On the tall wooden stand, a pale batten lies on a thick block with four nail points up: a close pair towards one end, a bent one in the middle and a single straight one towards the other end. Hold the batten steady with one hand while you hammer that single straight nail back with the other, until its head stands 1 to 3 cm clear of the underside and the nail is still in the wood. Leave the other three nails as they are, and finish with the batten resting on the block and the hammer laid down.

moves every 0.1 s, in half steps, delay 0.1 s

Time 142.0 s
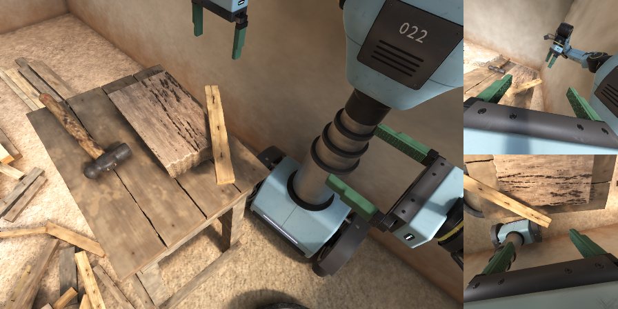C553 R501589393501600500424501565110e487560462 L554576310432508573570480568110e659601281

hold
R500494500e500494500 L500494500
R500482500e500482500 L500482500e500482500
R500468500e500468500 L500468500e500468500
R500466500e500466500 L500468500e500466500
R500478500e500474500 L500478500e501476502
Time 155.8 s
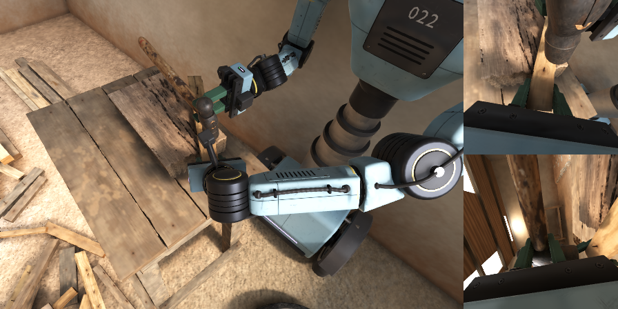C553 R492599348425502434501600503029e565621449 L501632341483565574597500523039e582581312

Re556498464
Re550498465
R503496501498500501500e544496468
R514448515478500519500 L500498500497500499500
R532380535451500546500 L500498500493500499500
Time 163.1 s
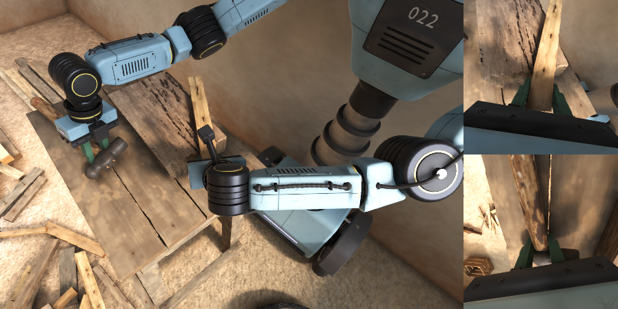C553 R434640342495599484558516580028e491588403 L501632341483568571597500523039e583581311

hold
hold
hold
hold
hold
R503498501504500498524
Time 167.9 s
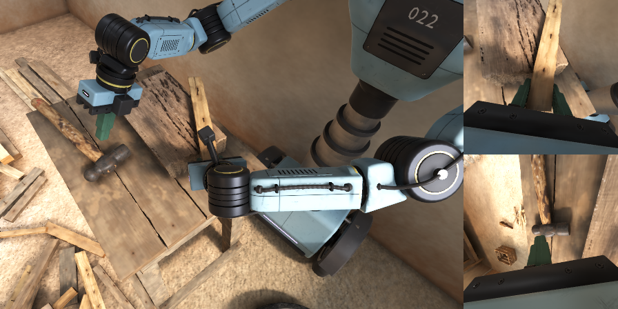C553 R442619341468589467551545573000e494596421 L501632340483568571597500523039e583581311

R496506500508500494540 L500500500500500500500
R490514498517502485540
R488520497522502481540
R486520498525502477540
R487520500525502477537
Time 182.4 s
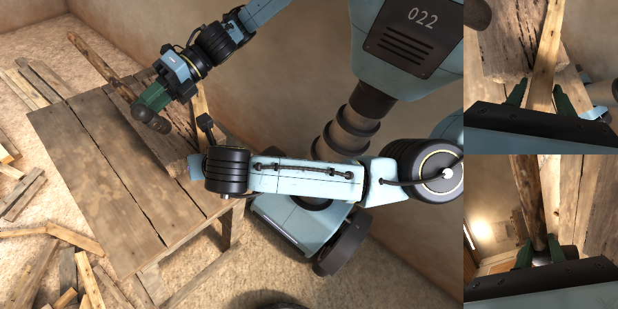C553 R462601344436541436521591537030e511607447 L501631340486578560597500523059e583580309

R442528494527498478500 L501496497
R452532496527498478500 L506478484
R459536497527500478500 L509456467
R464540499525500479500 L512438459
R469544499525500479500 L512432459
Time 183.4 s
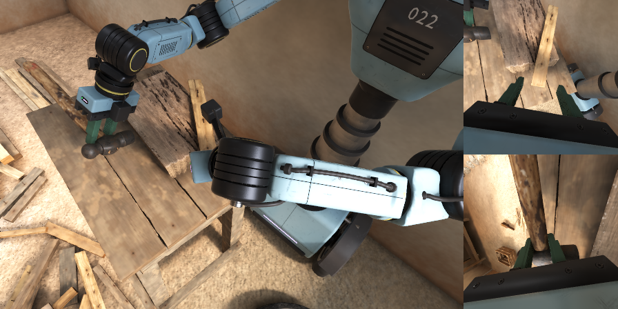C553 R439624341466589470550544574030e492594422 L504610327485578560597500523066e587572298

R486546502524502480500
R493542503521502483500 L500500500
R499540503518504487500
R501532502514504491500
R503522501510502493500
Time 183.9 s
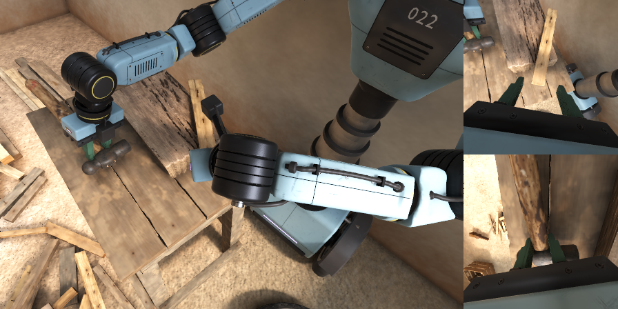C553 R435638342483598490557518580030e490589406 L504608326486578560597500523066e586571297

R501510502
R503502501502500499500
hold
hold
R500496500500500500500
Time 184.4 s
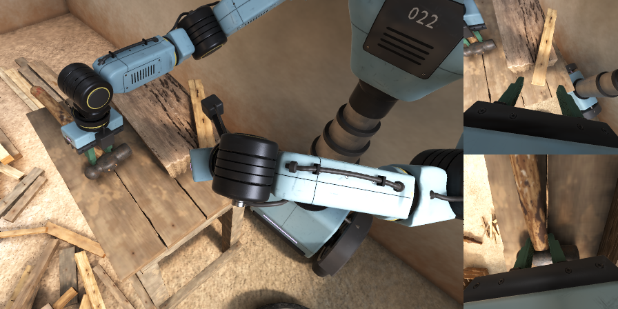C553 R435641342485599494559514580030e491588403 L504608326486578560597500523066e586571297

hold
hold
hold
R500498500500500500529
hold
hold
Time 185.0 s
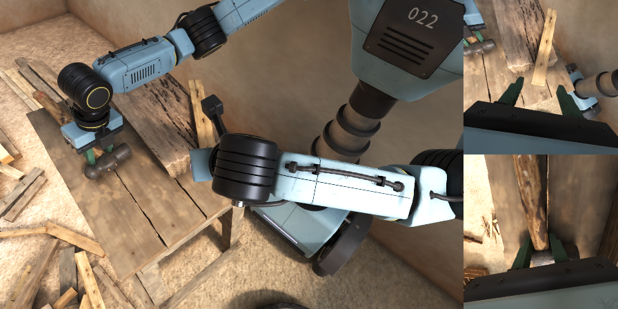C553 R435641342485599493559514580042e491588403 L504607326486578560597500523066e586571297

hold
hold
hold
R501490502502500499500
R502462504504500498500
R501432506501500502500
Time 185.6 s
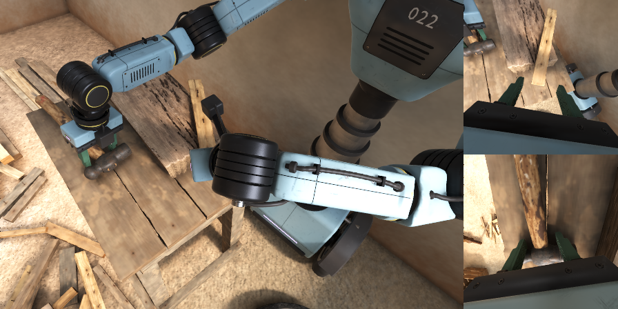C553 R435639342486599495559513580059e491588403 L504608326486578560597500523066e586571297

R506412508492500511500
R512410512485498520500
R519424511481498525500
R520438508479498526500
R519446507480498527500
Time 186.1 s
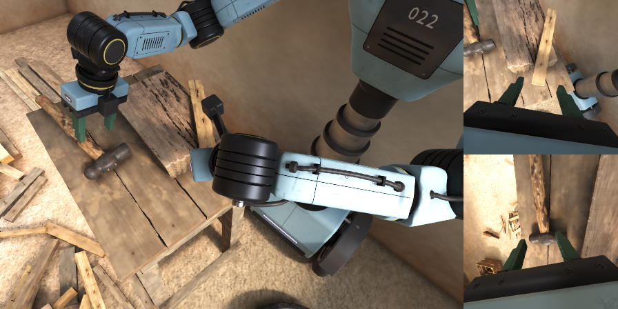C553 R438618345471594483555531578059e489589414 L504608326486578560597500523066e586571297

R516452506481498525500
R515460504484498518500e503502543
R512470503489498514500
hold
R502498499499500503500
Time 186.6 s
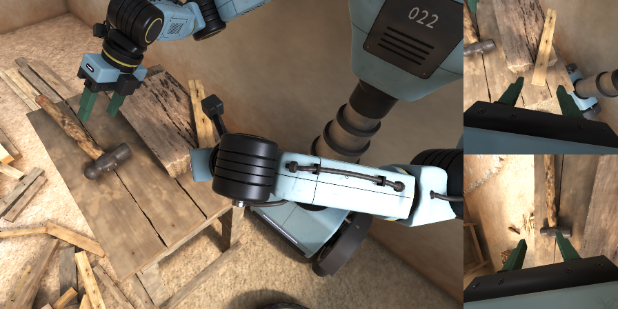C553 R443607346454584470546551573059e490591427 L504607326486578560597500523066e586571297

hold
R500500500
hold
hold
hold
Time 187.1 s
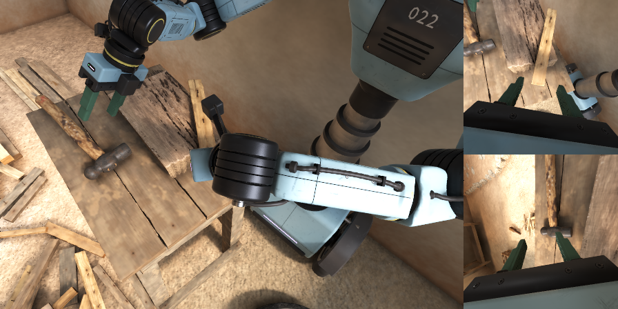C553 R442607346454583470546551573059e490591428 L504608326486578560597500523066e586571297

hold
hold
hold
hold
hold
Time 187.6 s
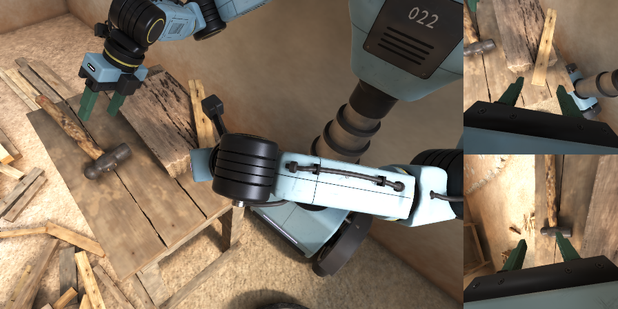C553 R442607346454584470546551573059e490591428 L504608326486578560597500523066e586571297

done
